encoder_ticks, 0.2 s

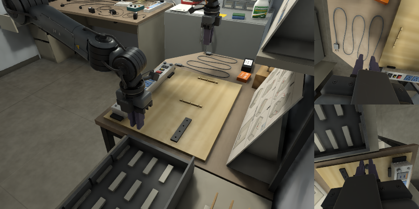R joints -19 2 0 96 -7 -77 97, 306 -244 73, 0 0 -100, -100 0 0, 14. L joints -15 -6 21 105 -24 -89 3, 323 322 142, 0 0 -100, 0 -100 0, 22. Torso joints 681. Base. Camera 616 -615 531, -41 66 -63, 86 51 -3
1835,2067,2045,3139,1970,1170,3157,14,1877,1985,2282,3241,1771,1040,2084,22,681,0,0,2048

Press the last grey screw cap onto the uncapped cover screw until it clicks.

1756,2084,2005,3211,1984,1178,3187,0,1876,1985,2282,3242,1771,1039,2084,22,680,0,0,2048
